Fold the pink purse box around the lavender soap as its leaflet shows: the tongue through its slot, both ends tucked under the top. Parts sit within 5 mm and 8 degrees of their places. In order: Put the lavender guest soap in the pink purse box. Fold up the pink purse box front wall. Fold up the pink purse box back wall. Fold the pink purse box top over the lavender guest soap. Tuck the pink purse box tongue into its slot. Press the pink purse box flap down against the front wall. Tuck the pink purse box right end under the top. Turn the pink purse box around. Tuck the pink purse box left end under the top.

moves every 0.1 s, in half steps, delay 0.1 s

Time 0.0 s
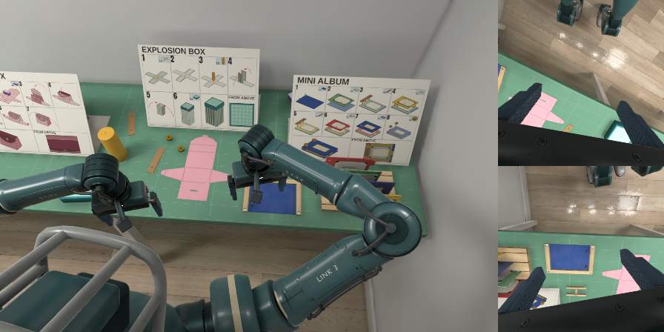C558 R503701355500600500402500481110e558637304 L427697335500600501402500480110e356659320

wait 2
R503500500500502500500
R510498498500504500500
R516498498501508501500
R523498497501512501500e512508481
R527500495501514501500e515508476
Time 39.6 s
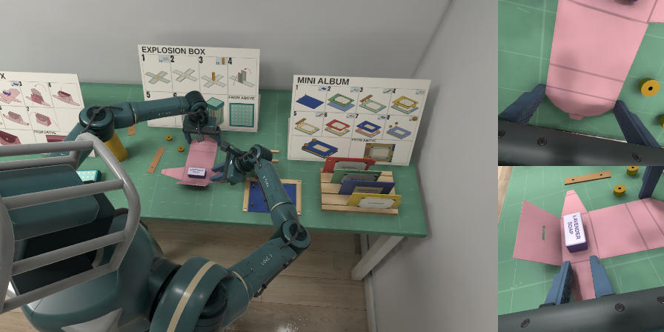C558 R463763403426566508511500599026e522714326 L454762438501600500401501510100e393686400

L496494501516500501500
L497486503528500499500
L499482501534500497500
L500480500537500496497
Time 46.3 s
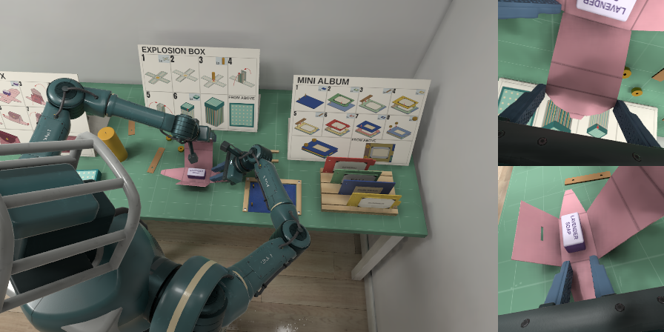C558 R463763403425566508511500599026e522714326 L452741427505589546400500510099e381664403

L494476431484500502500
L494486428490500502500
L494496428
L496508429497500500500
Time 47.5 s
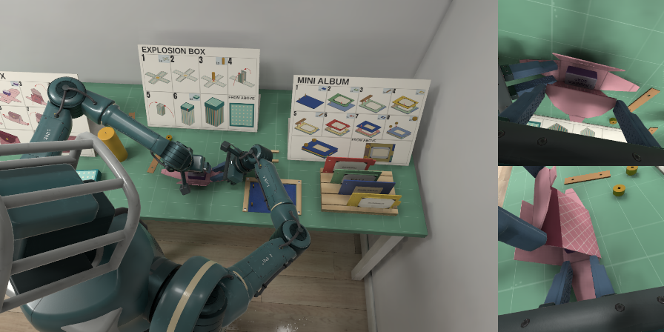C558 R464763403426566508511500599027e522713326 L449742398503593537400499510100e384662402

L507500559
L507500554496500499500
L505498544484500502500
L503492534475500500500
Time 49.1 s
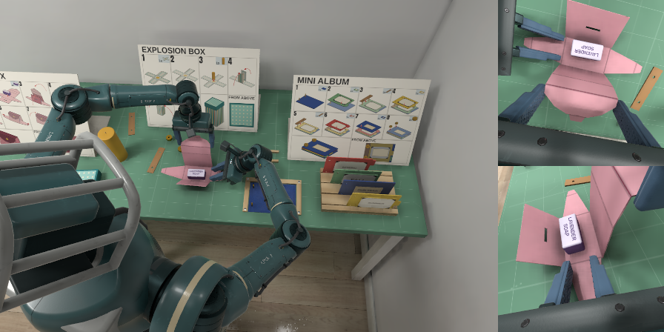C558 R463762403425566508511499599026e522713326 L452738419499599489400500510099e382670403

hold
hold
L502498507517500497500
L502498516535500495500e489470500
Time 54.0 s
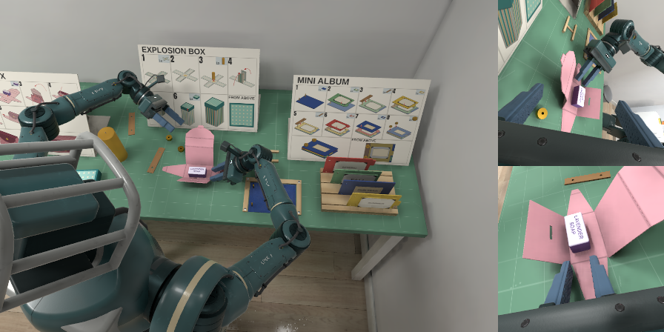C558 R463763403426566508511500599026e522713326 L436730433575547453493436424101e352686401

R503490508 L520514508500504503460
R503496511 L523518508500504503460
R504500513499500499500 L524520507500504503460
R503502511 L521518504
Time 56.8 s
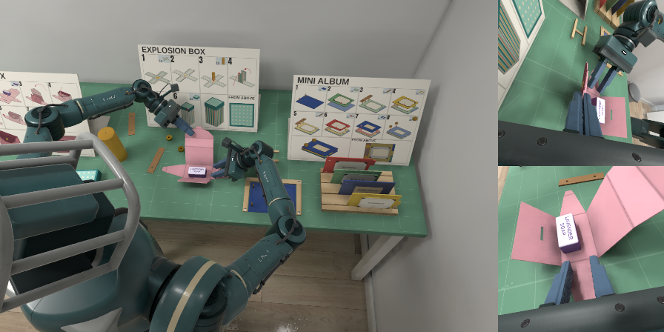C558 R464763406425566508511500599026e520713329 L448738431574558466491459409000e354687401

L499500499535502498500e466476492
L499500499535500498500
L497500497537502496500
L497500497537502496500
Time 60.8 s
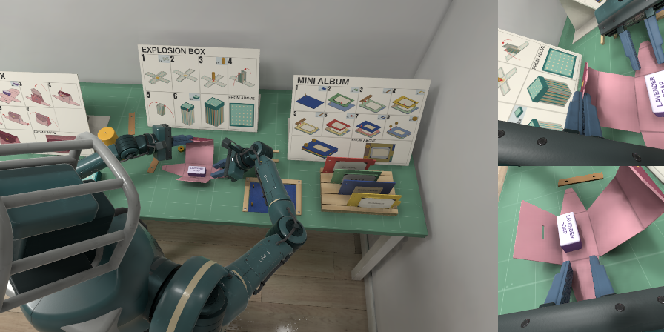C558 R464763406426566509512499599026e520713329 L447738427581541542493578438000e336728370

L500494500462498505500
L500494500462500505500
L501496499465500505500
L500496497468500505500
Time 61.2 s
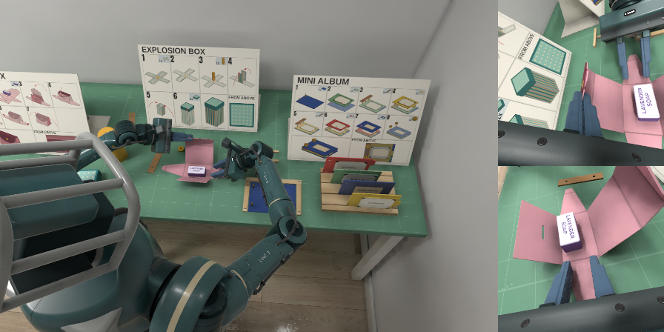C558 R464763406426566509512499599026e520713329 L447736426580554528491557418000e338724376

L500496497472500503500
L500498500483500503500
hold
hold
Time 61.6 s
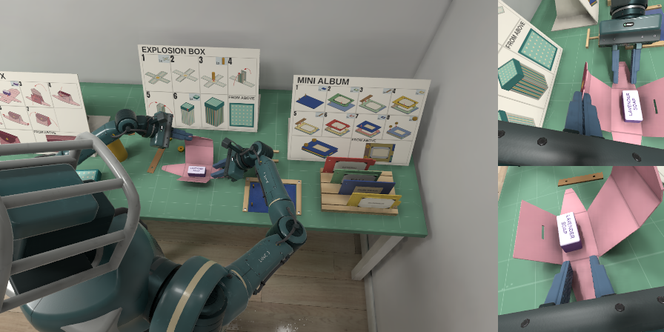C558 R464763406426566509512499599026e520713329 L447735426578560517489539409000e341722380

hold
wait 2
L500504503
hold
hold
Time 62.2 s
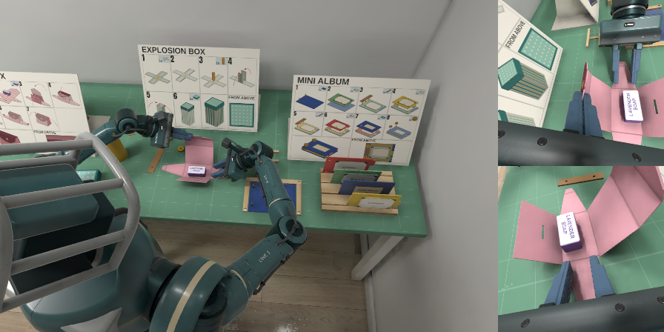C558 R464763406426566509512499599026e520713329 L447736426578560517489540409000e341722380

hold
R501498499500498497500
R503482503503498497500
R505450515514500497500
R508422527525502497500
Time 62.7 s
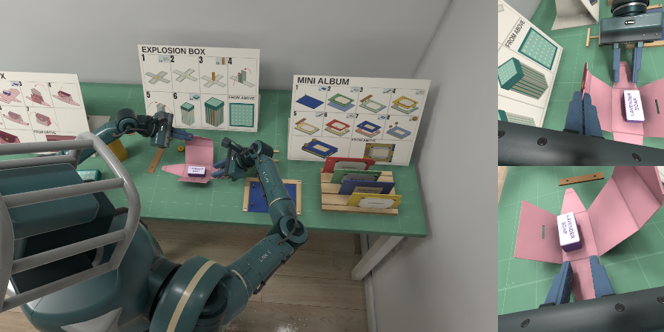C558 R464761406426567509511499599026e521712329 L447736426578560517489539409000e341722380

R511408532534500497500
R511406535535500495500
R506408537534500497500
R496416533530500498500
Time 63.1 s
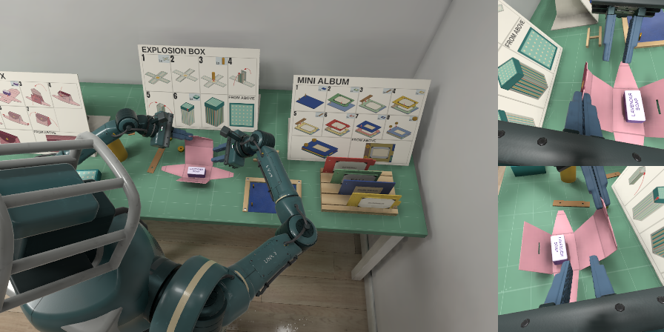C558 R466743413428565524511476597026e527706327 L447736426578560517489539409000e341722380

R469444526520500500500
R445472519510500498500
R437492514
R449496509
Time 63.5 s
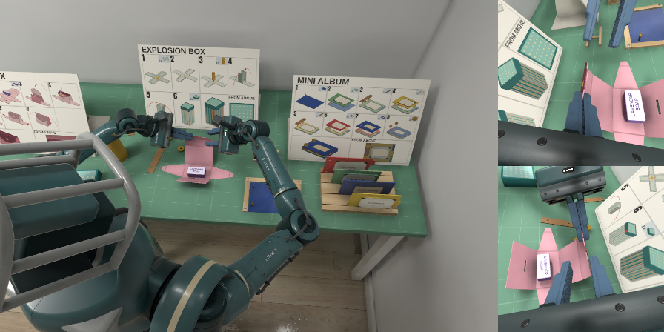C558 R461730419429562534510461592026e526703330 L447736426578560517489539409000e341722380

R470498505
hold
hold
hold
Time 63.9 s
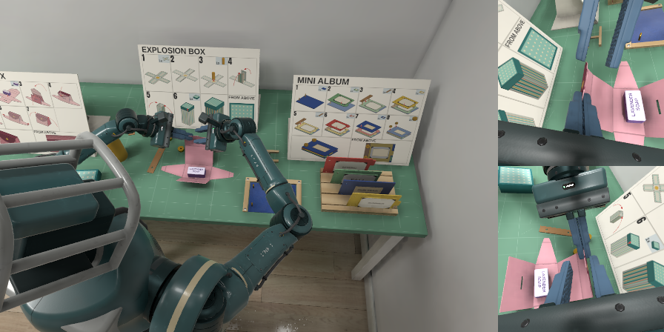C558 R453730420429562534510461592026e523703333 L447736426578560517489539409000e341722380

R494506500499500501511
R489510500
R483514500497500500500
R483514500497500500500
R489514495
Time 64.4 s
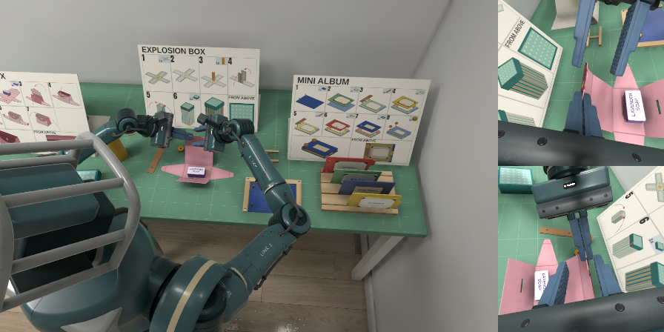C558 R451731420429562533510462592037e522703334 L447736426578560517489539409000e341722380

R494512489
R497510483
R498510482
R498510484499500501500
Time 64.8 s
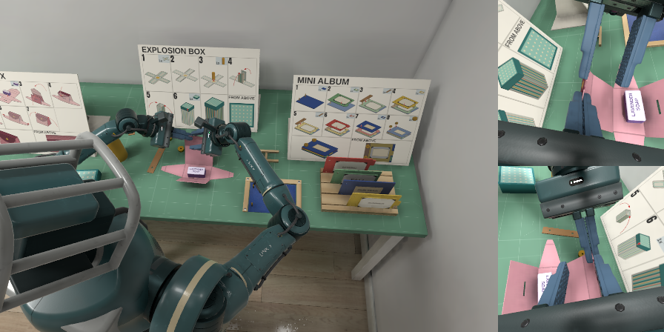C558 R449734418429562533510463592038e522705333 L447736426578560517489539409000e341722380

R498512490
R500512497
R501512501
R501512504
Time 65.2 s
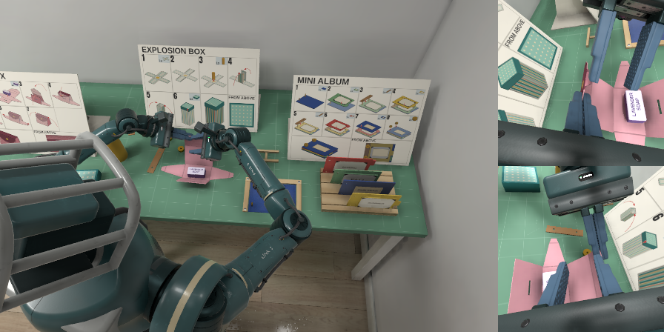C558 R449736416429562533511463592037e523706331 L447736426578560517489539409000e341722380

R502510507
R502508507
R502506507
hold
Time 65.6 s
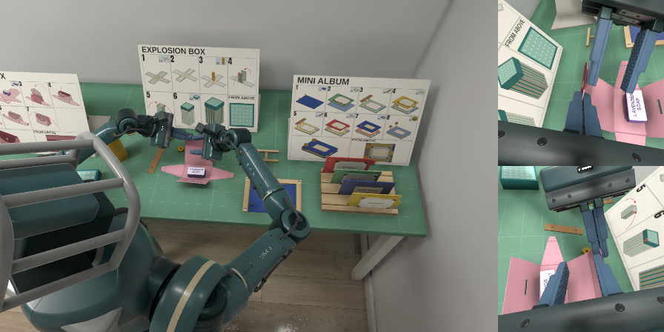C558 R449738417429562533510463592037e522707331 L447736426578561517489539409000e341722380

R500498500
R500498492
R505498483
R526500478
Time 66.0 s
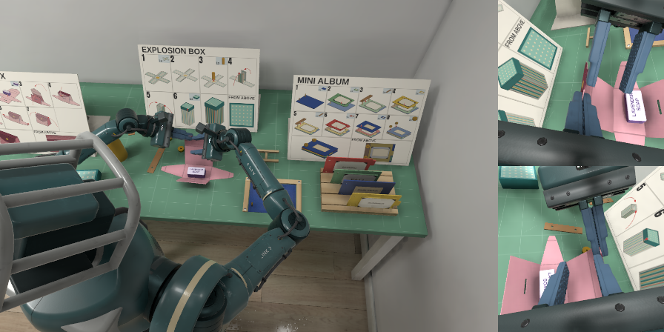C558 R449738417429562533511463592037e522707331 L447736426578560517489539409000e341722380

R550500476
R565508479
R569522483
R558536486492500506500
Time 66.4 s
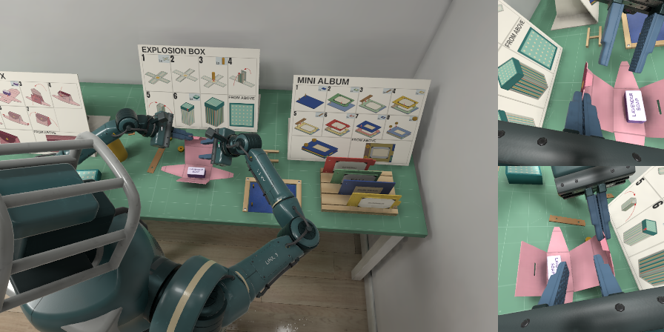C558 R459739412429562533511463592037e528708325 L447736426578560517489539409000e341722380

R541546484483498512500
R514556477471496519500
R494560475464494526500
R487556476462496528500
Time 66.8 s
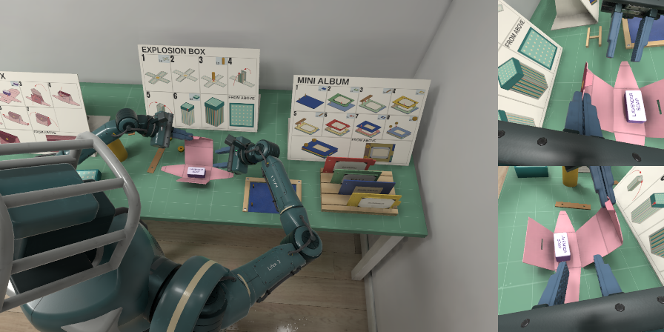C558 R468748408423559525512476596037e528712322 L447736426578560517489539409000e341722380

R490546479468496522500
R494526489482498513500
hold
R500500500
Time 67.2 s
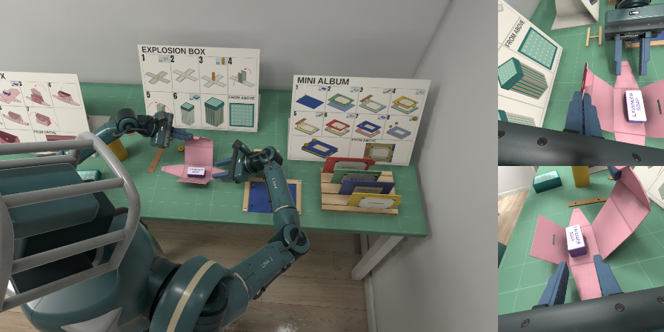C558 R465758404414550510512500599037e521716325 L447736426578560517489539409000e341722380

hold
R500500500
R493502499500496500500
R484502499499494499500
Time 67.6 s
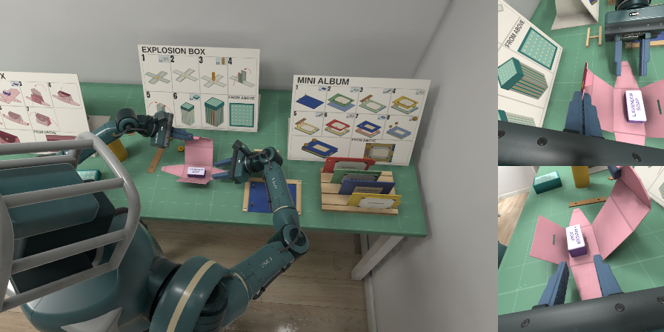C558 R465758404414550510512500599037e521716325 L447736426578560517489539409000e341722380

R476502499499494499500
R476502499501494499500
R476504499
R475502500
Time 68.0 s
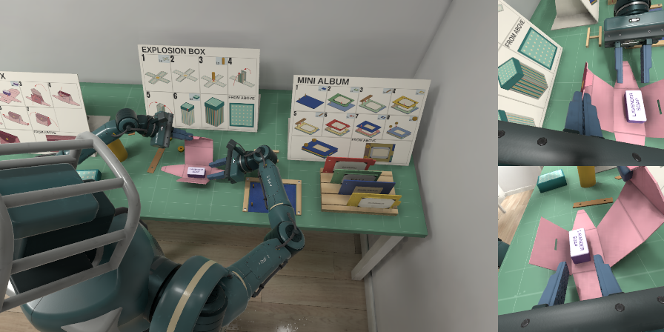C558 R460758403414550506507500600037e519716327 L447736426578560517489539409000e341722380

R473502502
R476502502
R479502502
R482500502
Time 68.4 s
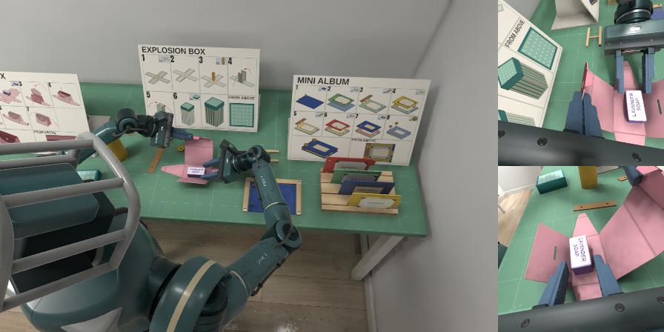C558 R455759404414550506507500600037e517717328 L447736426578560517489539409000e341722380

R489500500
hold
hold
hold
R501500501500500500489
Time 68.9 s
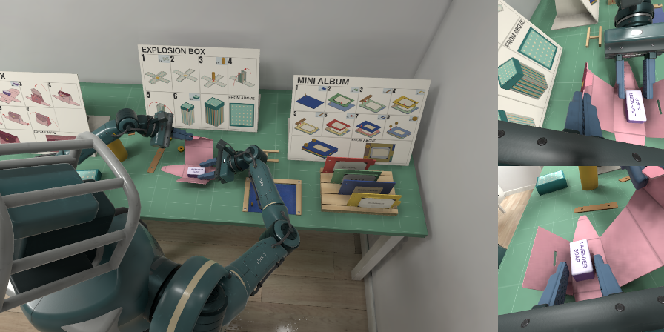C558 R453759404414550506507500600037e516718328 L447736426578560517489539409000e341722380

hold
hold
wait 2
R500498500500500500495
R500496500
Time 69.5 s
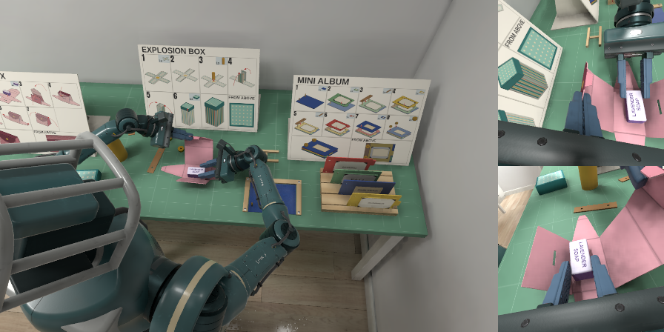C558 R453759404414550506507500600030e516717328 L447736426578560517489539409000e341722380

R500496503500502500500
R500498506
R499500507499504501500
R497500509499504501500
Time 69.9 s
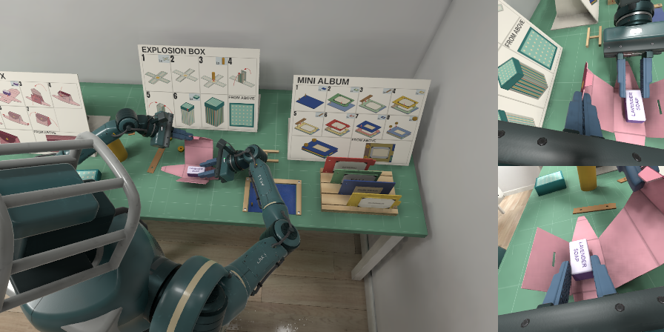C558 R453758404414550507508500600029e516717328 L447736426578560517489539409000e341722380

R497500509500504500500
R499500507
R500502503
R500504500
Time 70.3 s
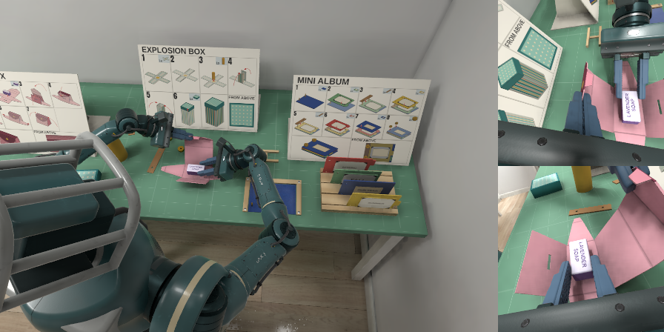C558 R453758406414550509510500599029e516717329 L447736426578560517489539409000e341722380

hold
hold
R500500500
hold
R500500500500502500510
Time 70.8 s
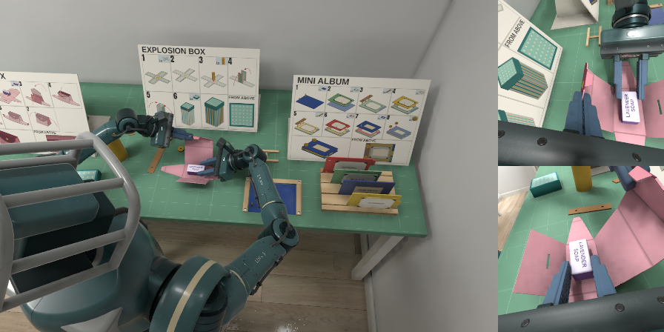C558 R453759406414550509510500599029e515717329 L447736426578560517489539409000e341722380

hold
R500500500500500500500
hold
R506498500
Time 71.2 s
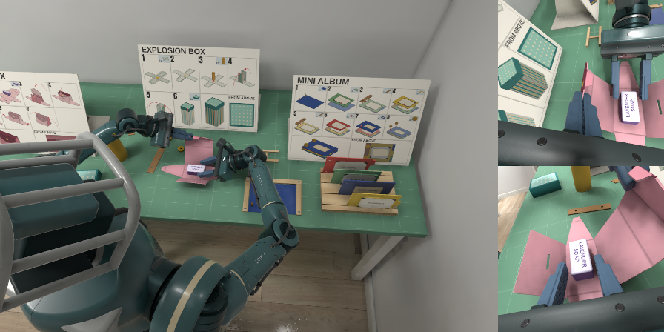C558 R453759406414550509511500599039e516718329 L447736426578560517489539409000e341722380

R516498498
R528500497
R540500496
R542500496
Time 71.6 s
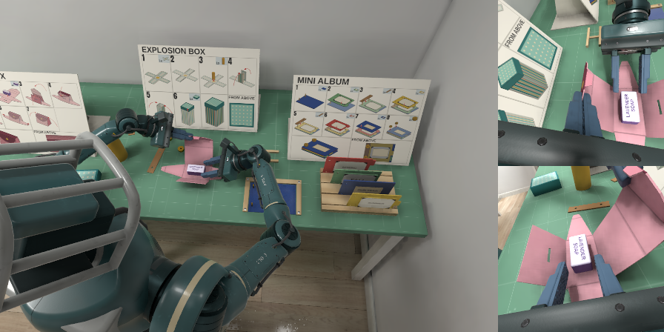C558 R457759406414550509511500599039e517717328 L447736426578560517489539409000e341722380

R541500495
R531502497
hold
hold
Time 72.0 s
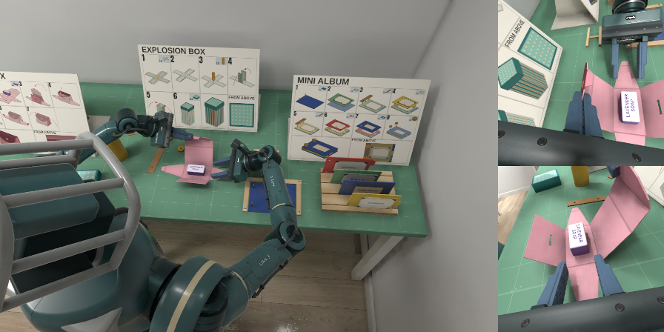C558 R465759405414550509511500599039e520716326 L447736426578560517489539409000e341722380

hold
R500502500500500497540
R500504500500500497540
R503504500499500496540
R501504499498500493540
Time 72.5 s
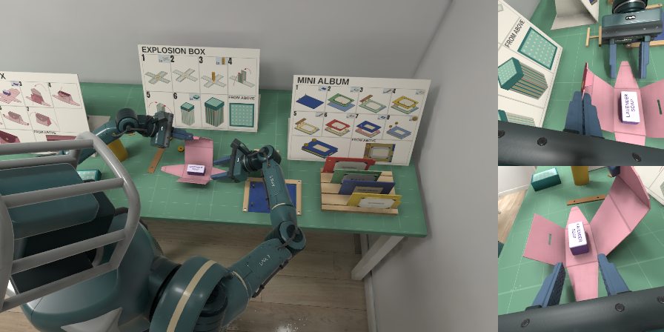C558 R465759405415551509511500599053e520716327 L447736426578560517489539409000e341722380

R500504500500500494540
R500504500500500494539
R503504500500500494500
R503504500500500494500
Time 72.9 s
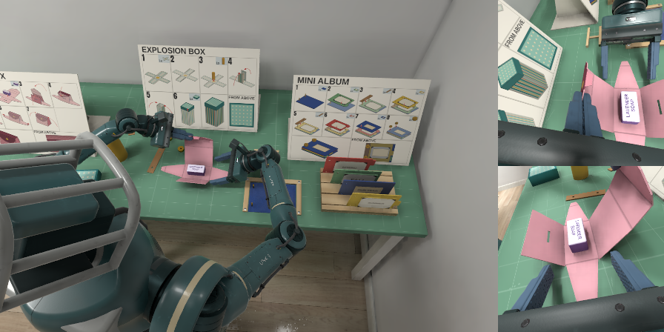C558 R465760405417555509511500599089e520715327 L447736426578560517489539409000e341722380

R501504499498500493500
R501504499498500493500
R501504499500502494500
R500504500500502494500
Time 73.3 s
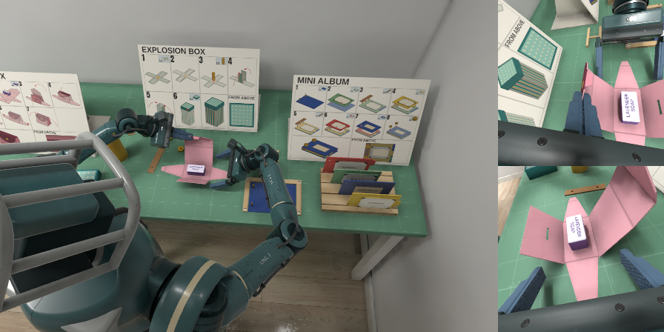C558 R465761405420559508511500599110e521714327 L447736426578560517489539409000e341722380

R493504502499500496500
R484502502
R480502500
R480502500
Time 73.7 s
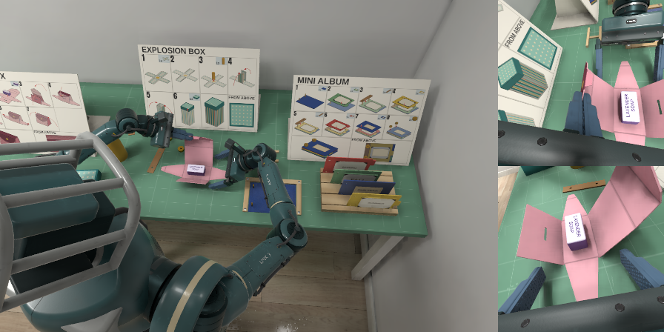C558 R464762405421561509511500599110e520714327 L447736426578560517489539409000e341722380

R487502502
R494500500
hold
R500500500501500499500
